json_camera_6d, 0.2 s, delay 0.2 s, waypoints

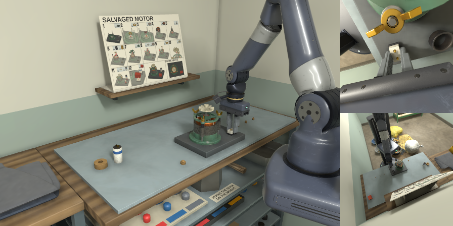R 251 64 1131, 0 94 35, -65 -27 71, 19. Base. Camera 514, 0 -94 -35
{"arm": {"position": [0.251, 0.064, 1.131], "rotation": [-0.759, 0.225, -0.611, -0.651, -0.267, 0.711], "gripper": 0.019}, "base": [0.000, 0.000, 0.000]}

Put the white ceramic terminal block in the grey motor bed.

{"arm": {"position": [0.252, 0.064, 1.130], "rotation": [-0.759, 0.225, -0.611, -0.651, -0.266, 0.711], "gripper": 0.000}, "base": [0.000, -0.001, 0.000]}
